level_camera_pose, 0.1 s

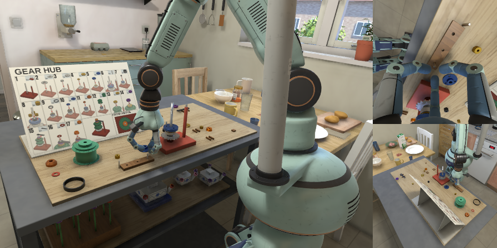R -95 415 739, -1 100 0, -63 -1 77, 18, tips 0 -17 132, 15 9 132, -15 9 133. Base. Camera 466, 3 39 92, 100 -8 0
R476604435499600500437499577018t500500500i500500500m500500500 B500500500

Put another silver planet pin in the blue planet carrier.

R476608435499600500437499577018m500501500
